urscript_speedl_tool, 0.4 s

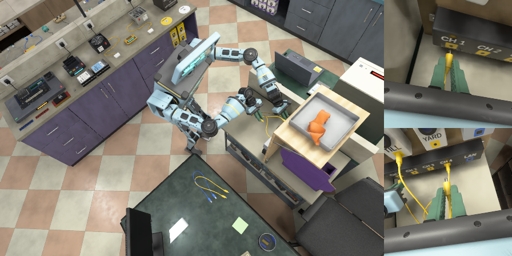R 248 1382 748, 45 76 -48, -74 1 -67, 12. L 447 1513 808, 45 75 -48, -74 1 -68, 11. Base. Camera 1677, -13 88 45, 99 14 0

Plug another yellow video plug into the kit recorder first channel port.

speedl(in_tool([0.000, 0.000, 0.000, 0.00, 0.00, 0.00]), a=5) # right
rq_move(254) # right
speedl(in_tool([0.006, 0.001, 0.002, 0.00, 0.00, 0.00]), a=5) # left
rq_move(254) # left
set_base([0.000, 0.000, 0.000])
